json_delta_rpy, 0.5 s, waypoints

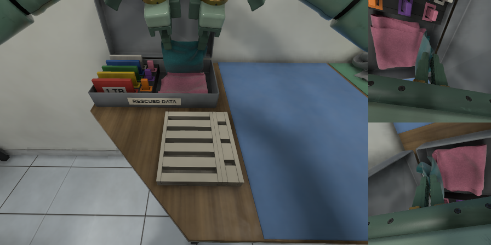R 744 -49 123, 40 7 -92, -92 3 -39, 6. L 743 45 125, 40 -8 -91, 92 5 40, 7. Base. Head 0 49. Camera 307 0 295, 66 0 -75, 0 -100 0

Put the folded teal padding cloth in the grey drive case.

{"right": {"position": {"x": -50.6, "y": 0.0, "z": -47.2}, "rotation": {"roll": 0.0, "pitch": -0.1, "yaw": 0.0}, "grip": 0.07}, "left": {"position": {"x": -50.0, "y": 0.4, "z": -47.6}, "rotation": {"roll": 0.2, "pitch": -0.2, "yaw": 0.1}}, "head": {"pan": 0.0, "tilt": -0.1}}
